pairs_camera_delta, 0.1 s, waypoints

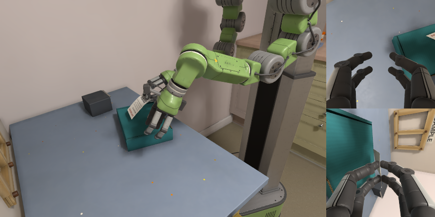R -64 -50 867, -82 57 -1, -46 -68 -57, 0, tips 19 -7 145, 18 5 146, -18 7 146, -18 -5 146. L -33 65 682, -45 77 45, 0 -51 86, 36, tips 19 26 147, 18 -26 147, -18 -26 147, -18 26 147. Base. Camera 544, -6 -86 -51

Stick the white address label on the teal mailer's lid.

R: position x=+1 y=+10 z=+6 rotation rx=-0.1 ry=+0.0 rz=-0.2 thumb thumb_x=+0 thumb_y=+7 thumb_z=-3 index index_x=+0 index_y=-12 index_z=-6 middle middle_x=+0 middle_y=-13 middle_z=-6 ring ring_x=+0 ring_y=+11 ring_z=-5 | L: position x=-9 y=-5 z=+16 rotation rx=+0.3 ry=-0.1 rz=-0.7 grip=-10 thumb thumb_x=+0 thumb_y=-5 thumb_z=+0 index index_x=+0 index_y=+8 index_z=+0 middle middle_x=+0 middle_y=+6 middle_z=+0 ring ring_x=+0 ring_y=-5 ring_z=+0 | base forward=+1 left=-1 turn_left=+0.0
